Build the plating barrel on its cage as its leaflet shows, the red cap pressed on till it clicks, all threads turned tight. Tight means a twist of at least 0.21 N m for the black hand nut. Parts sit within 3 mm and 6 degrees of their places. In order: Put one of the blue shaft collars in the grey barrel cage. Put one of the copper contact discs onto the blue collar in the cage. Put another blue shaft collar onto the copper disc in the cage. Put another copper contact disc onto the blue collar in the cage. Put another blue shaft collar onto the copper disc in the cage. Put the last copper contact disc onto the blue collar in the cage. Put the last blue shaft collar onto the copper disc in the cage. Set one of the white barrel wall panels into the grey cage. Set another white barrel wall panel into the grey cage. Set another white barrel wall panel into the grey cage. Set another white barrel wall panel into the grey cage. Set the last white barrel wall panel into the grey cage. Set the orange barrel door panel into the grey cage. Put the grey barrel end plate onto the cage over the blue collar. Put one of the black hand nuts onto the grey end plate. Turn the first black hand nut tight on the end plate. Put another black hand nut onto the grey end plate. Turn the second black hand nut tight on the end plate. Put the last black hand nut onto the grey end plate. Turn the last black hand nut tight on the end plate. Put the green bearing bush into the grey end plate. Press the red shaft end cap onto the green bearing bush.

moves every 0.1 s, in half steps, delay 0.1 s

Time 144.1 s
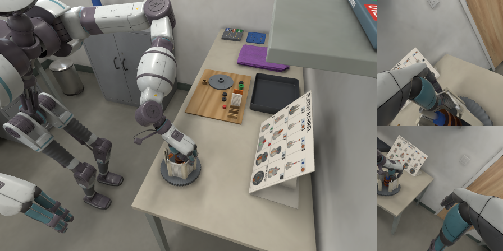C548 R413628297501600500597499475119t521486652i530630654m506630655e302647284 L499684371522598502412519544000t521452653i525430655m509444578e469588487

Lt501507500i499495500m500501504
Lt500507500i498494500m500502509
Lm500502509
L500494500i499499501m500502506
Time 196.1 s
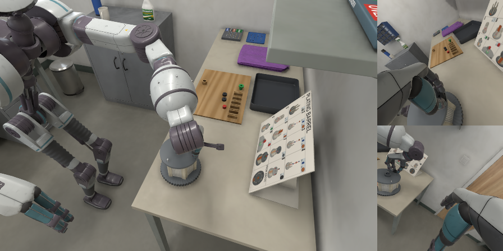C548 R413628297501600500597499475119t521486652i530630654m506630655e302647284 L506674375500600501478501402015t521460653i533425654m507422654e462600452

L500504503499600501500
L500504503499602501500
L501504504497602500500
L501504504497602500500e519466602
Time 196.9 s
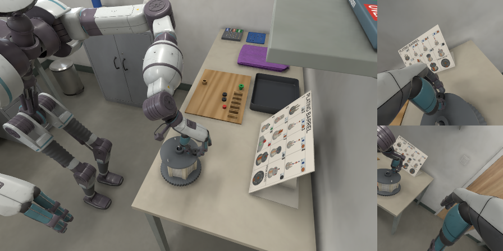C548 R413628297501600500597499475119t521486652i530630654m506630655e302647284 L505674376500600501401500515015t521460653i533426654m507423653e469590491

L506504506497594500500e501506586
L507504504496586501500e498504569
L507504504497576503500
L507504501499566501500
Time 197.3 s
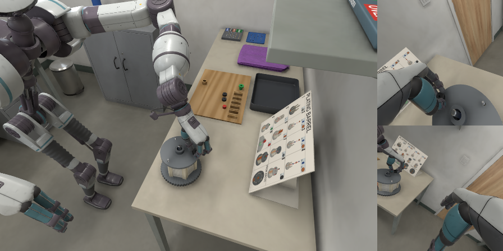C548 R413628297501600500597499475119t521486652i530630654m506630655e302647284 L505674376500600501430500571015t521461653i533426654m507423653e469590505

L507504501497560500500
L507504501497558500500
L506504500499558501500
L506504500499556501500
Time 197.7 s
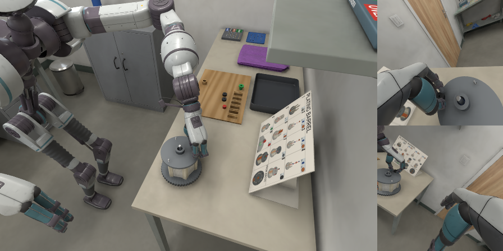C548 R413628297501600500597499475119t521486652i530630654m506630655e302647284 L506674376501600500467500594015t521461653i533426654m507423653e469595508

L507502499500556500500e503580494
L506504497500558500500e500604483
L504504499501564501500
L504504499500562503500t500481494i498509497m501509496
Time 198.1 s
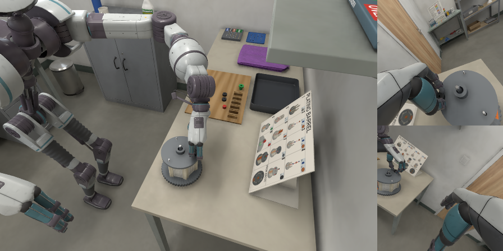C548 R413628297501600500597499475119t521486652i530630654m506630655e302647284 L506674376501600500510500599015t521460653i533426654m507423654e469613505

L503504497499548501500t500498500i500501500m500501500
L503502497500524500500t500501500i500499500m500499500
L501496499501494499500
L501488499501468499500t499500500i500499500m500499500
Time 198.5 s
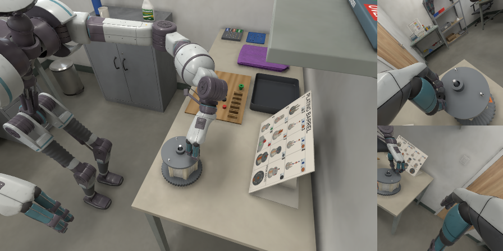C548 R413628297501600500597499475119t521486652i530630654m506630655e302647284 L506674376500600500528500596020t522464654i534424655m507422654e469616501

L501478501500446500500i500499500m500499500e503458540
L500474500500436500500t500503499i499496499m500496499e500442545
L499480501499436499500t500506499i500493499m500493500e500440534
L496486499499438499500t500505500i500493500m501494501
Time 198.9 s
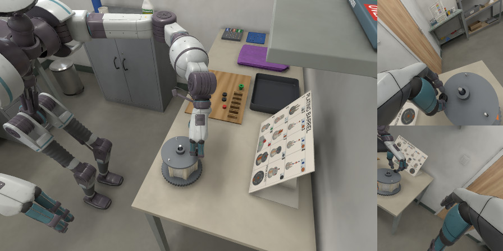C548 R413628297501600500597499475119t521486652i530630654m506630655e302647284 L506669376500600501485499599026t521466653i533420654m507418653e469605509

L497490500499438499500m501498501e499474516
L499494499499436499500e499510510
L500498500500432500500m501501500
L500500500500430500500
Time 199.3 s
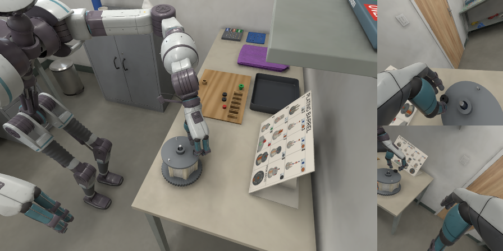C548 R413628297501600500597499475119t521486652i530630654m506630655e302647284 L506668376499600500440499580032t521469653i534416654m509416654e469603510

L497498497500424497500
L497502497501416499500e504494448
L499500499501408499500
L499500499504400499500e502494405
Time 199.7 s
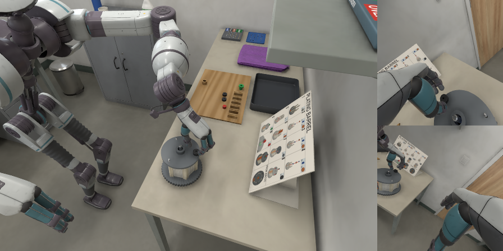C548 R413628297501600500597499475119t521486652i530630654m506630655e302647284 L506668376499600498405500531032t521469653i534416654m509416654e470603501

L499502496504392499500
L499500496504390499500e492508378
L497502497506390500500e485504377
L499500499506390500500e478464373
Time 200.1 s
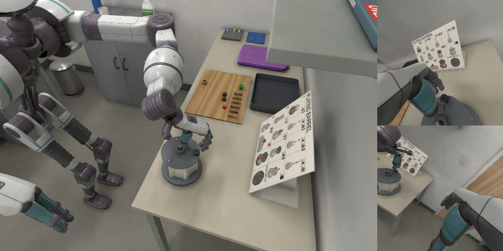C548 R413628297501600500597499475119t521486652i530630654m506630655e302647284 L506668376499600498412498452032t521469653i534416654m509416654e469604478

L499500499506392500500e472446375
L500498497506404500500e471472397
L499500499504420501500
L500508500503440500500e482518442
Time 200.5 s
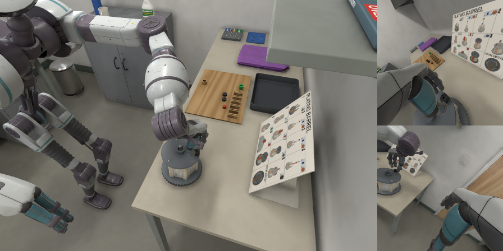C548 R413628297501600500597499475119t521486652i530630654m506630655e302647284 L506668375501600499465499406032t521469653i534416654m509416654e463599458

L499520501503462500500t501497500i500501500m500502500e487512459
L500526500503482500500t501494500i500505500m500505500e490506479
L499526499t500491500i500508500m500508500
L500518500t500495500i500510500m500505500
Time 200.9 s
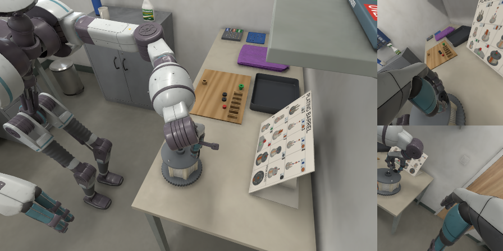C548 R413628297501600500597499475119t521486652i530630654m506630655e302647284 L506673376501600500482500402023t522463653i534420654m509421654e462601452

Lt500495500i500499500m500505500
Lt501493498i499503499m500503499
Lt502479493i498509496m499508496
L500502500500502500500t504468487i498516494m499513493
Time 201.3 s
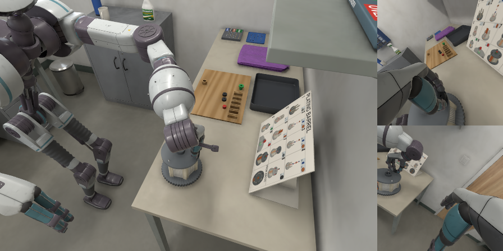C548 R413628297501600500597499475119t521486652i530630654m506630655e302647284 L506674376501600500482500402018t521461653i534422654m509423654e461602452

L500502500500514500500t504470488i498515495m499513494
L499500501500532500500t502477492i498511497m500509496e507466518
L500500503499552501500t502478493e511448534
L501500501499570501500
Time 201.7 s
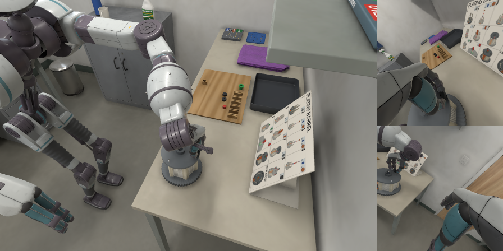C548 R413628297501600500597499475119t521486652i530630654m506630655e302647284 L506674376500600500460500408017t522460653i534422654m509423654e463596456

L501500501500590500500t503474491i498514496m499511496e519456574
L501500501500604500500t503471489i498515495m499513495e524470595
L500500503499608501500t504468487i498517494m499514494
L501500501499608501500e518480612
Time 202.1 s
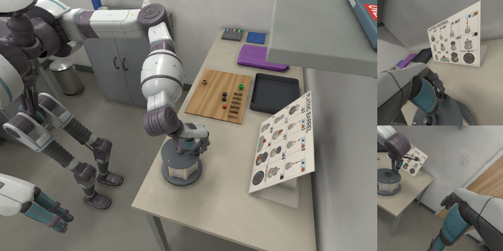C548 R413628297501600500597499475119t521486652i530630654m506630655e302647284 L506674376500600501409501458017t521460653i534422654m509424654e467589474

L501500501497608500500e511476610
L501500501496608501500i497516495
L501500501497602503500e505504602
L500500500497596503500
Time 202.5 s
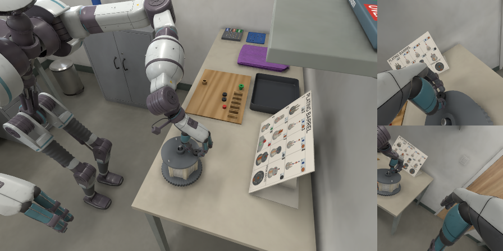C548 R413628297501600500597499475119t521486652i530630654m506630655e302647284 L506674376501600502406500535016t521459653i534422654m508424654e469586496

L501500499496584501500e500510565
L500500500497570503500
L500500500497562503500
L499500499497558503500
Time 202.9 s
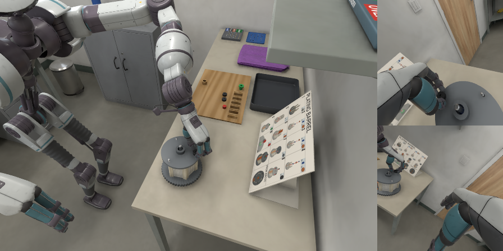C548 R413628297501600500597499475119t521486652i530630654m506630655e302647284 L506674376501600501440500580016t521459653i534422655m508423654e469588506

L501500499499556501500e501524513
L501500499499556501500
L500500497499554501500e504562504
L500500497501556501500e501592501
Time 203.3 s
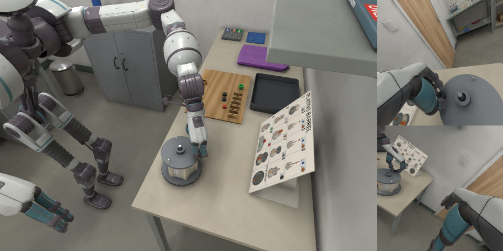C548 R413628297501600500597499475119t521486652i530630654m506630655e302647284 L507674376501600500477501597016t521460653i534422654m508424654e469597508

L501500499501562501500e499612487
L500500500501568501500e496614465
L500500500501570501500e492604443
L500500500503572500500
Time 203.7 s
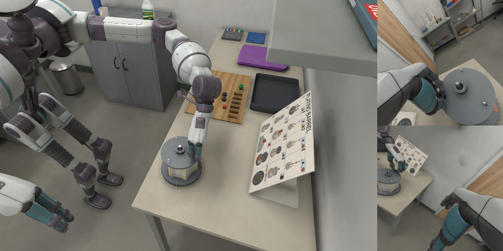C548 R413628297501600500597499475119t521486652i530630654m506630655e302647284 L507674376500600499526501597016t521459653i534422655m508424654e468620502

L500500500503570500500t503478493i498512496m500510496
L499500499503556500500t501494498i499504499m500503499
L497500500503536500500t500501500i500499500m500499500
L499496501503506500500
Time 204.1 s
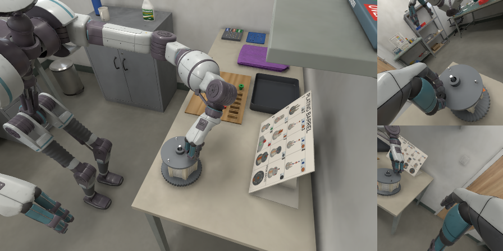C548 R413628297501600500597499475119t521486652i530630654m506630655e302647284 L507674376500600499562501578019t521462653i534422655m508423654e468623488

L500490503503476500500t500499500i500499500m500499500
L500480503501450499500t500499500i500499500m500499500
L500474503501434499500t500502500i500496500m500497500e505476574
L500478503500426500500t500506500i500494500m500494500e504460578
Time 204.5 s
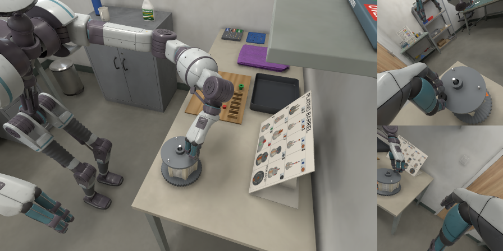C548 R413628297501600500597499475119t521486652i530630654m506630655e302647284 L507670376500600501535499594021t521462653i534419655m508421654e468621498

L499486501499426499500i500496500m500495500e503458571
L499490501499428499500e500462559
L497496500497430500500m501499500e500462542
L499496499497430497500e498484530
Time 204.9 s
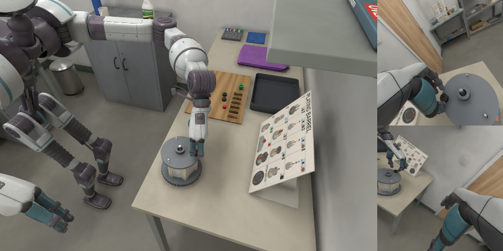C548 R413628297501600500597499475119t521486652i530630654m506630655e302647284 L506668376499600501482499598031t521468653i534415655m509416654e469612509

L497498500499430499500e497504517
L497500500499430499500
L501496499500428497500
L500502497500424497500
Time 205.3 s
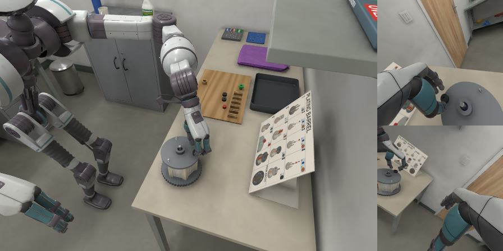C548 R413628297501600500597499475119t521486652i530630654m506630655e302647284 L506668377499600500435499576032t521468653i534415655m509416654e469612510

L500500497500418497500e506492458
L499498499500412497500
L500498497500404497500e503494418
L499498496501396499500
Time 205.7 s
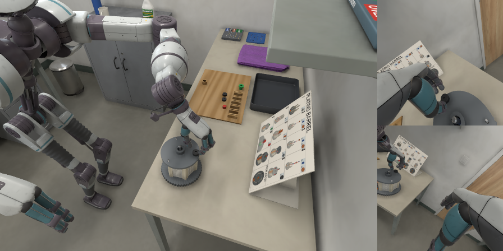C548 R413628297501600500597499475119t521486652i530630654m506630655e302647284 L506668376499600499402499522032t521468653i534415655m509416654e470612499

L500498494503394497500e495504387
L499502496504396499500e491496383
L500500497506406497500e489464392
L501500499506420497500e488444405
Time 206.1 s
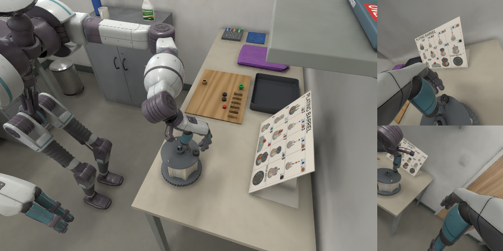C548 R413628297501600500597499475119t521486652i530630654m506630655e302647284 L506669376499600499414498449032t521468653i534415655m509416654e468610477

L501506499503440497500e488452431
L501510499503458497500t500499500i499502500m500501500e487466450
L501522501501478499500t500496500i499505500m500504500e493478467
L501528501t501492500i500509500m500508500e497478483
